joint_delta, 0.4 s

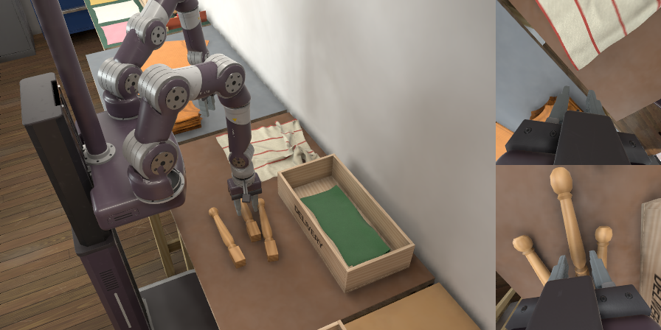R joints -17 26 64 91 52 0 -119, 313 -111 846, 0 0 -100, 99 -11 0, 43. L joints 29 53 -11 132 -163 -5 84, 348 344 929, 3 -1 -100, -76 -65 -1, 34. Torso joints 807. Base. Camera -5 -1073 1923, 25 71 -66, 92 -38 -6

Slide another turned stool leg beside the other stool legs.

R503522561413492506505500 L500500500500500500499500 B500500500
